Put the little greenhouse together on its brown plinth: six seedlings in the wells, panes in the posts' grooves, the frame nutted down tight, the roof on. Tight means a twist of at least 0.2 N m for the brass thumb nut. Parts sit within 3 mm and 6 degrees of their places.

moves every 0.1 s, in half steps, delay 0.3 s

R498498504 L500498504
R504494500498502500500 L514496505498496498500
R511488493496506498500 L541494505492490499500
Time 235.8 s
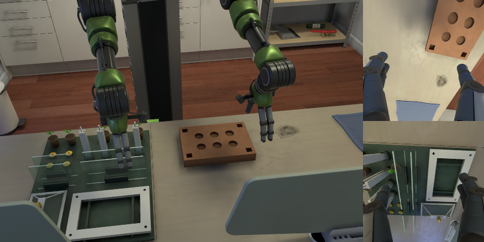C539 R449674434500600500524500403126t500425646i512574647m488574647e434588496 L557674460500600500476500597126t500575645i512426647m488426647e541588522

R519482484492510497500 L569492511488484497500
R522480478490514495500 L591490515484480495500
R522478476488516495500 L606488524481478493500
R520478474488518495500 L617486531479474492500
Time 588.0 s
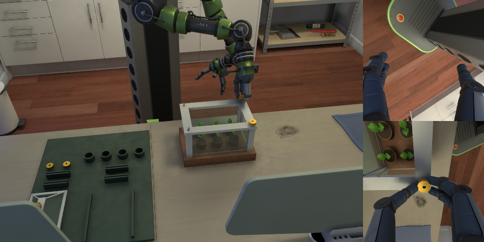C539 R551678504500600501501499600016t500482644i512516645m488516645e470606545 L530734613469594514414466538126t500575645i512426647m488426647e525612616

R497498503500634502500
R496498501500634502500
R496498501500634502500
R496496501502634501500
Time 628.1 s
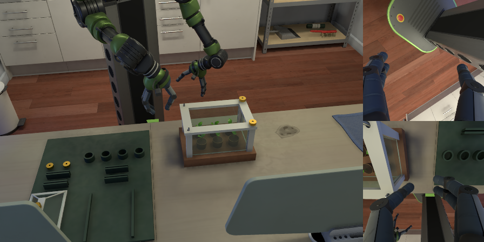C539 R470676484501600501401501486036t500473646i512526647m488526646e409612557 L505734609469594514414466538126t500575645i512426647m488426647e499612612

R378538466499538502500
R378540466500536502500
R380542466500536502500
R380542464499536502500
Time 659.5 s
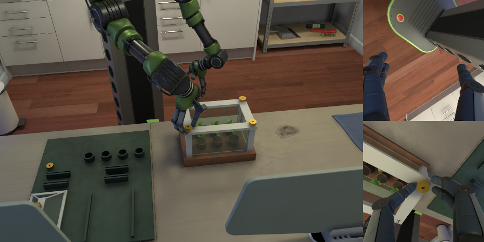C539 R500678463500600499441499419029t500476646i512522647m488523647e439601516 L505734609469594514414466538126t500575645i512426647m488426647e499612612

R499496504501360504500
R497496505500360502500
R497498505500358502500
R497498503500358502500
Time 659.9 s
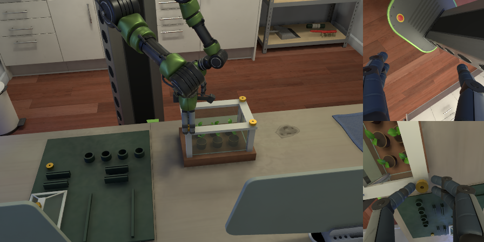C539 R500678462501600499520499402029t500476646i512522647m488522647e450591507 L505734609469594514414466538126t500575645i512426647m488426647e499612612

R499496502499358504500
R497498503499360502500
R497498503499360502500
R497498503499358502500
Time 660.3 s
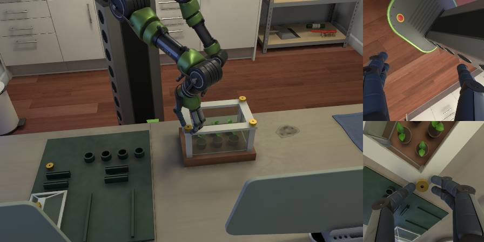C539 R500677463501600500586499449029t500476646i512522647m488522647e456589509 L505734610469594514414466538126t500575645i512426647m488426647e499612612

R497498503498358500500
R497498503498358500500
R496498501498358500500
R496498501496358501500
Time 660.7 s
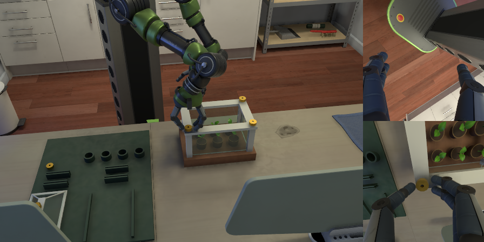C539 R500677463501600501596499529029t500476646i512522647m488522647e452597519 L505734610469594514414466538126t500575645i512426647m488426647e499612612

R496500501496360499500
R498500500498360499500
R498498500498360499500
R498498500497366497500
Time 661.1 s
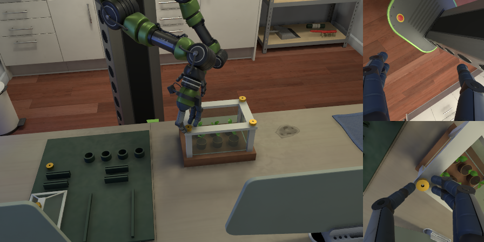C539 R500677463499600501543499590029t500476646i512522647m488522647e440605530 L505734610469594514414466538126t500575645i512426647m488426647e499612612

R498498499499372496500
R500498498499396494500
R501496498497436495500
hold
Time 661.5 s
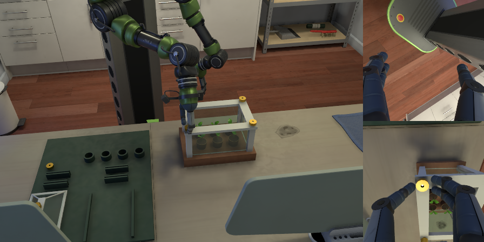C539 R500678463498600501465498594029t500476646i512522647m488522647e430609536 L505734610469594514414466538126t500575645i512426647m488426647e499612612

R500498500
hold
hold
hold
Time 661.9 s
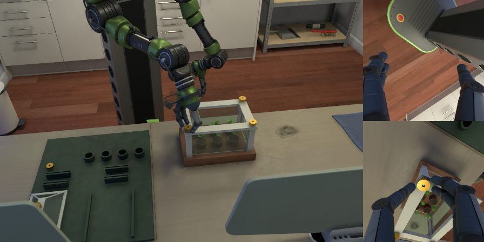C539 R500677463500600500440500580029t500476646i512522647m488522647e428610536 L505734609469594514414466538126t500575645i512426647m488426647e499612612

hold
hold
R497502503
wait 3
R500500500t500504500i500496500m500495500
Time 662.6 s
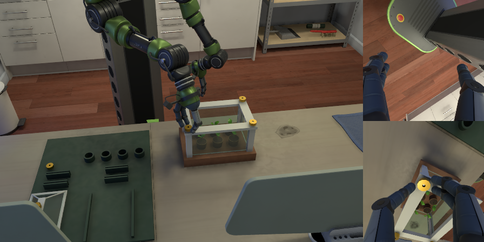C539 R500678463500600500440500580029t500476646i512522647m488522647e427610537 L505734609469594514414466538126t500575645i512426647m488426647e499612612

R500502500500504500500t500511500i500490500m500494500
R500502500500508500500t500506500i500495500m500494500
R499500502500520500500i500494500m500494500
R499500502500550500500t500503499i500497499m500497499
R499500502500584500500t500508497i500494498m500495498
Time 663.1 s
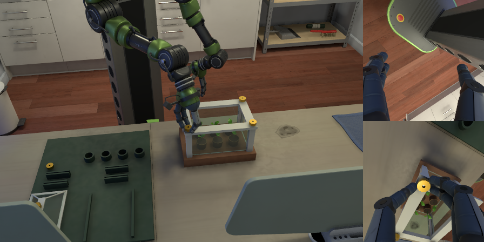C539 R500678463500600500442500581019t500482646i512518647m488518647e428610536 L505734610469594514414466538126t500575645i512426647m488426647e499612612

R499500502500612500500t500512495i500492497m500493497
R500500500500626500500t500513495i500492497m500493497
R500498500498632500500
R500498500498634500500t500511496
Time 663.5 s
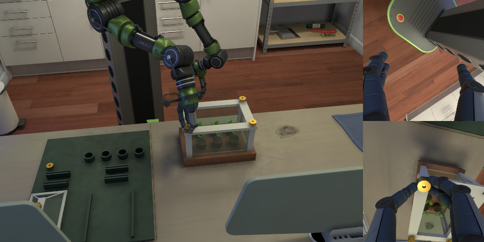C539 R500678463500600501479499598017t500482646i512516647m488516647e431609535 L505734610469594514414466538126t500575645i512426647m488426647e499612612

R500498500499634502500
R500498500500634502500
R500498500500634502500
R498498500500634502500
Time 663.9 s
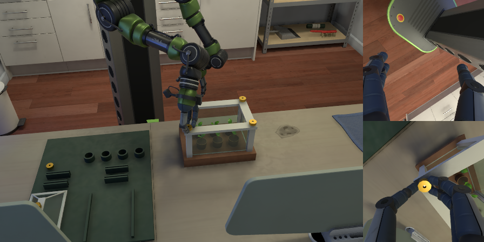C539 R500678463501600500554499584016t500483645i512517647m488516646e442604529 L505734610469594514414466538126t500575645i512426647m488426647e499612612

R498496500500634502500
R499496502502634501500
R499496502502634500500
R499496502502634500500
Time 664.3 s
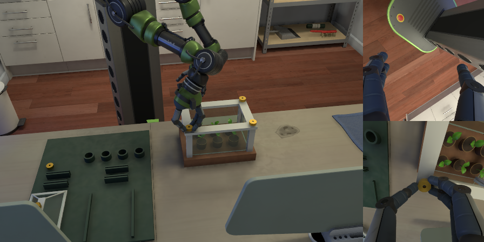C539 R500678463500600499598500521016t500483645i512517647m488516646e453596519 L505734610469594514414466538126t500575645i512426647m488426647e499612612

R499496502502634500500
R499496502502634500500
R498498500501636498500
R498498500501636498500
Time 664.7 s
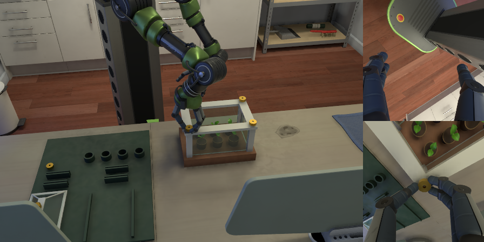C539 R500678463500600499584500446016t500483645i512517647m488516646e457588509 L505734609469594514414466538126t500575645i512426647m488426647e499612612

R498498500501636498500
R499496502501634498500
R499498502501634496500
R498498500501636496500
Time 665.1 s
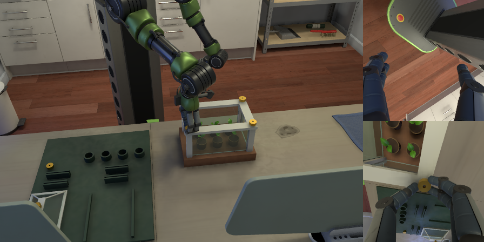C539 R500678463499600498520499402016t500483645i512517647m488515646e451591507 L505734610469594514414466538126t500575645i512426647m488426647e499612612

R498496500501636496500i500491497
R498496500501636496500
R498496500499636496500
R498496500499636496500
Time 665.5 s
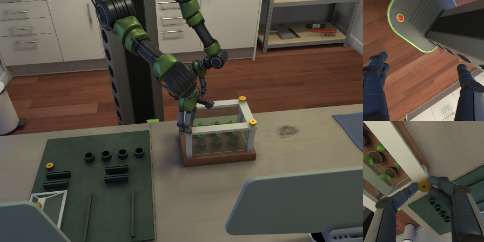C539 R500678463498600499445498417016t500483645i512517647m488515646e440600515 L505734610469594514414466538126t500575645i512426647m488426647e499612612

R498498500497636497500
R498498500497634497500
R498496500497630497500
R498496500495624497500
